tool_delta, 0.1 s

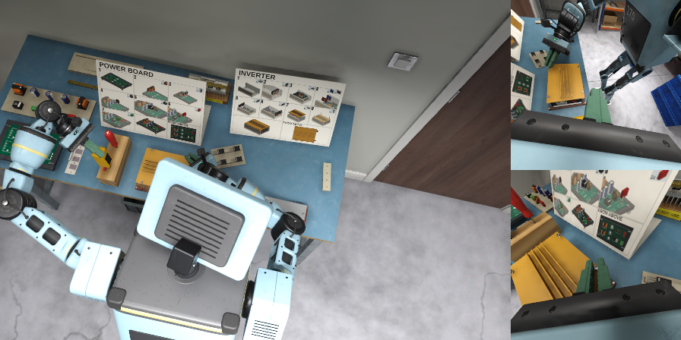R -155 1642 646, -53 57 63, 76 -1 65, 8. L -437 1451 576, 69 58 -44, -54 0 -84, 0. Base. Camera 1738, 6 94 34, 100 -6 0

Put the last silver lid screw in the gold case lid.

R495500503500500500492
